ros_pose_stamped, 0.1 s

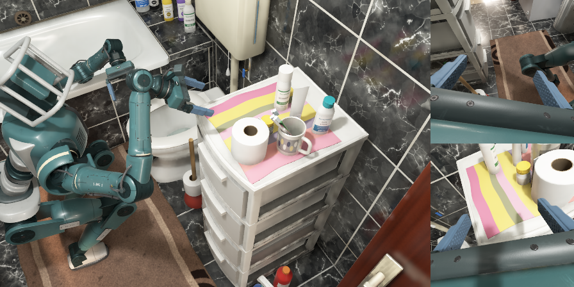R 503 -352 1037, 82 -22 -53, -26 -97 1, 110. L 366 77 762, -12 -86 -49, -93 27 -25, 110. Camera 147 -1082 1844, 29 55 -78, 88 -48 -1
right_pose: {position: {x: 0.5034, y: -0.3524, z: 1.0372}, orientation: {x: 0.869, y: -0.110, z: 0.478, w: 0.068}}
right_gripper: {position: 0.1100}
left_pose: {position: {x: 0.3664, y: 0.0771, z: 0.7620}, orientation: {x: 0.466, y: -0.728, z: 0.381, w: 0.328}}
left_gripper: {position: 0.1100}

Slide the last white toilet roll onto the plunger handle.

right_pose: {position: {x: 0.4984, y: -0.4076, z: 1.0392}, orientation: {x: 0.865, y: -0.133, z: 0.476, w: 0.081}}
left_pose: {position: {x: 0.3664, y: 0.0773, z: 0.7620}, orientation: {x: 0.467, y: -0.728, z: 0.381, w: 0.328}}
